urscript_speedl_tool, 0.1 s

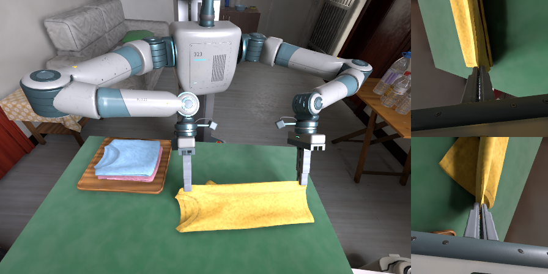R -31 525 318, 5 81 -59, 7 -59 -81, 4. L 356 527 354, 5 81 -59, -8 59 80, 4. Camera 1372, 3 69 72, 100 -5 0

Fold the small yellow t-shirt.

speedl(in_tool([0.006, -0.088, -0.009, -0.10, 0.01, 0.01]), a=5) # right
rq_move(252) # right
speedl(in_tool([0.006, 0.086, -0.017, 0.04, -0.04, 0.03]), a=5) # left
rq_move(255) # left
